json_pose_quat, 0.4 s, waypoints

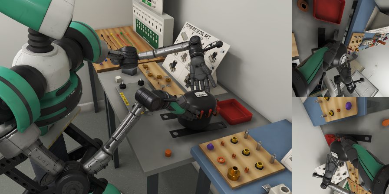R 509 184 1004, 31 94 13, 34 1 -94, 31, tips 55 104 75, 27 143 97, 3 156 98, -19 146 96, -40 123 85. L 545 298 1007, -1 -99 15, -32 14 94, 31, tips 55 -104 74, 27 -142 99, 7 -158 95, -17 -146 95, -40 -124 85. Base. Camera 555 -596 1485, -22 81 -55, 97 26 -1
{"right": {"position": [0.509, 0.184, 1.004], "rotation": [0.711, -0.661, -0.002, -0.239], "gripper": 0.031, "thumb": [0.055, 0.104, 0.075], "index": [0.027, 0.143, 0.097], "middle": [0.003, 0.156, 0.098], "ring": [-0.019, 0.146, 0.096], "little": [-0.040, 0.123, 0.085]}, "left": {"position": [0.545, 0.298, 1.007], "rotation": [0.748, 0.643, -0.111, 0.121], "gripper": 0.031, "thumb": [0.055, -0.104, 0.074], "index": [0.027, -0.142, 0.099], "middle": [0.007, -0.158, 0.095], "ring": [-0.017, -0.146, 0.095], "little": [-0.040, -0.124, 0.085]}, "base": [0.000, 0.000, 0.000]}

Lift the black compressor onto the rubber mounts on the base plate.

{"right": {"position": [0.498, 0.193, 1.064], "rotation": [0.745, -0.614, -0.031, -0.257], "gripper": 0.016, "index": [0.027, 0.141, 0.099], "middle": [0.004, 0.126, 0.123], "ring": [-0.011, 0.118, 0.118]}, "left": {"position": [0.535, 0.286, 1.060], "rotation": [0.782, 0.596, -0.126, 0.132], "gripper": 0.015, "thumb": [0.056, -0.104, 0.074], "index": [0.026, -0.142, 0.098], "middle": [-0.002, -0.127, 0.123], "ring": [-0.010, -0.119, 0.118], "little": [-0.040, -0.123, 0.085]}, "base": [0.000, 0.000, 0.001]}
